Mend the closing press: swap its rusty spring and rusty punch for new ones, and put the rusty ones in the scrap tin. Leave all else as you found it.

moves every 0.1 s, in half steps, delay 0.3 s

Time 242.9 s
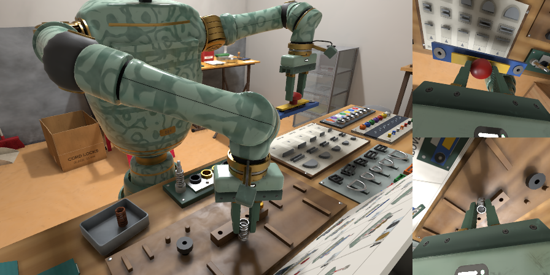C525 R516586338500600500400500496019e449511354 L567556441500600500420500440042e579497513

R502402540500496500500
R504418570500492500500
R507438594500490500500
R509466608500488502500
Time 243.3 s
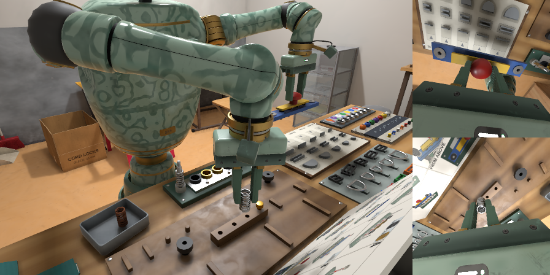C525 R517566342500600500400500494019e446498353 L567556441500600500420500440042e579497513

R508486612502488502500
R508498612502490500500
R510498612502490500500
R510498614502488500500
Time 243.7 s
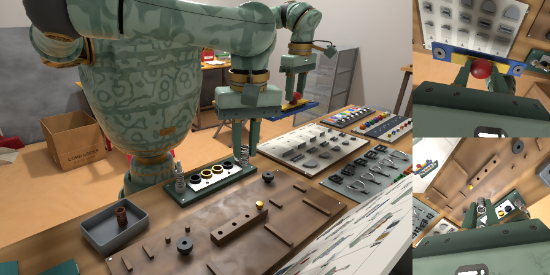C525 R519557364500600500401500486019e448491356 L567556441500600500420500440042e579497513

R508498614500488500500
R507500610500488498500
R508500604502490498500
R505506582502492500500
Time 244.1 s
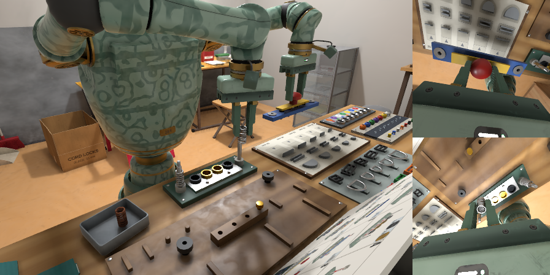C525 R521557384500600500402500479019e453490360 L567556441500600500420500440042e579497513

R504514558500494500500
R502524530
R500526512
R498518502
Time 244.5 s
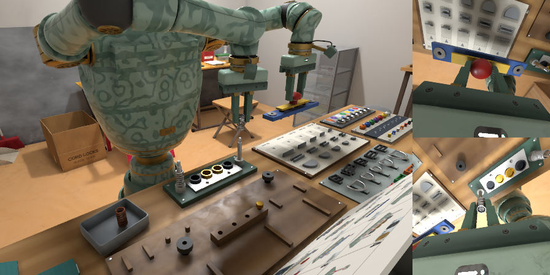C525 R523558404500600500404500473019e461490366 L567556441500600500420500440042e579497513

hold
hold
hold
hold
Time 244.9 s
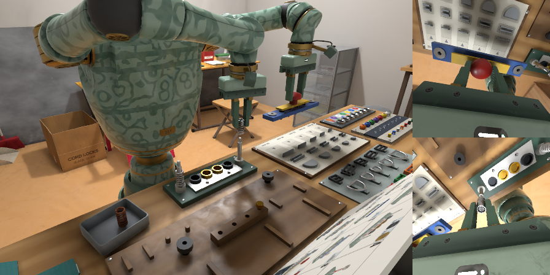C525 R523563406500600500404500472019e464493368 L567556441500600500420500440042e579497513

hold
R498498498
hold
R498498500
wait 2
R499500504
R499504506
R499510506
R498518502
